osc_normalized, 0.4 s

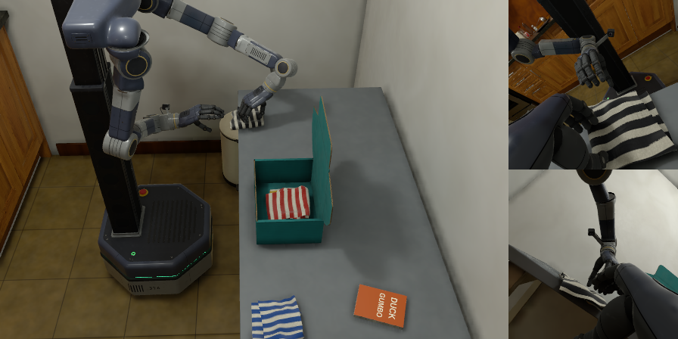R 302 27 798, 85 4 -53, 53 3 85, 83, tips 15 -2 125, 21 96 126, 4 95 126, -13 96 122, -28 97 106. L 448 -3 839, -4 -1 -100, 98 20 -4, 42, tips 15 -18 124, 21 -75 125, 4 -75 125, -13 -76 122, -27 -78 109. Base. Camera 399 -1558 2044, 3 72 -69, 100 -4 0

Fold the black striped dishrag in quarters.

[-0.005, -0.001, -0.004, 0.000, 0.000, 0.000, -0.72, 0.000, 0.000, 0.000, 0.000, 0.000, 0.000, 0.000, 0.000, 0.000, 0.000, 0.000, 0.000, 0.000, 0.000, 0.000, -0.011, -0.005, -0.107, -0.001, -0.009, -0.109, 0.13, 0.000, 0.000, 0.000, 0.000, 0.000, 0.000, 0.000, 0.000, 0.000, 0.000, 0.000, 0.000, 0.000, 0.000, 0.000, 0.000, 0.000, 0.000]
